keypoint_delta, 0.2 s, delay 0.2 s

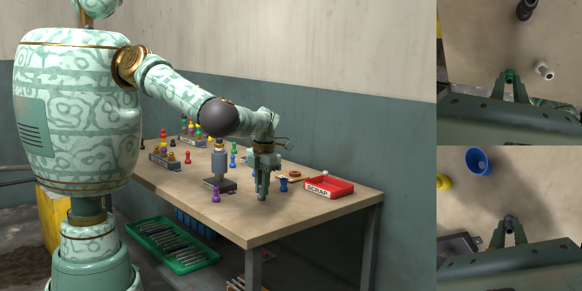R 129 465 1250, -2 100 -1, 57 1 -82, 18. L -428 467 1786, -1 100 0, 57 0 -82, 18. Base. Camera 1347, 0 25 97, 100 1 0

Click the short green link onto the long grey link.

R498479513509500484490499515 L500500500490500514510500486 B500500500
